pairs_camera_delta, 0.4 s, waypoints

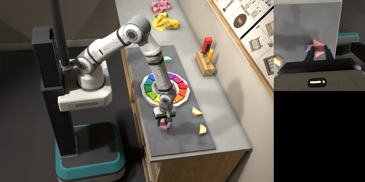R 140 178 1503, -6 69 73, -97 12 -19, 34. Base. Camera 1311, 6 -67 -74

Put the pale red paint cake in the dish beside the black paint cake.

position x=+48 y=-118 z=+115 rotation rx=+0.1 ry=+1.0 rz=+1.3 grip=-33 | base forward=+0 left=+0 turn_left=+0.0
